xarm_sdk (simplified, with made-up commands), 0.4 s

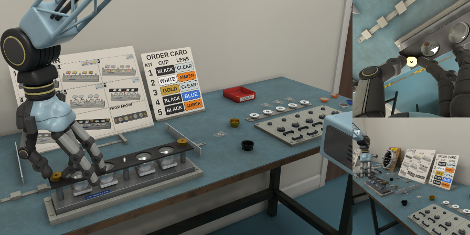R 438 720 907, 0 1 -100, -43 -90 -1, 21, tips 0 -22 175, 30 96 176, 0 23 178, -30 100 175. Base. Camera -289 663 1308, 88 -28 -39, -32 -95 -4
arm.set_servo_cartesian([438.4, 719.7, 907.4, -179.7, 0.2, -25.6])
arm.set_gripper_position(119)
arm.move_thumb(0.0, -21.7, 174.6)
arm.move_index(30.3, 95.6, 175.7)
arm.move_middle(0.0, 22.9, 178.4)
arm.move_ring(-30.3, 99.9, 174.5)
base.move(0.0, 0.0, 0.0)

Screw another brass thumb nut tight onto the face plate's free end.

arm.set_servo_cartesian([436.2, 720.5, 905.8, -179.8, 0.3, -25.2])
arm.set_gripper_position(160)
arm.move_thumb(0.0, -28.2, 174.7)
arm.move_index(30.3, 102.4, 172.1)
arm.move_middle(0.0, 27.6, 177.5)
arm.move_ring(-30.3, 104.1, 171.5)
